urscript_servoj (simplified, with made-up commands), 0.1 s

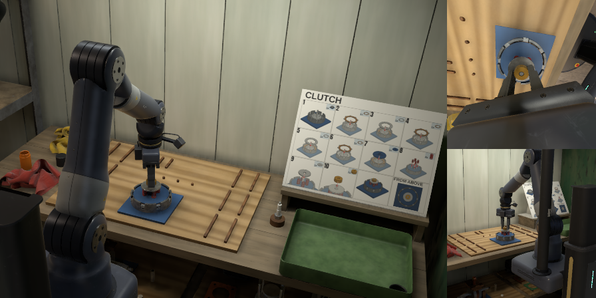R joints 0 26 98 0 55 65, 458 -2 103, 1 -1 -100, -91 -42 -1, 29. Torso joints 448. Base. Camera -720 -532 938, 84 23 -49, 29 -95 6
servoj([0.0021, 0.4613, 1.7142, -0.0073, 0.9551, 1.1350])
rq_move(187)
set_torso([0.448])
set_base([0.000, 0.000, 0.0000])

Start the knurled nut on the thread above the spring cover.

servoj([0.0026, 0.4606, 1.7170, -0.0072, 0.9506, 1.5979])
rq_move(201)
set_base([0.000, 0.000, -0.0001])
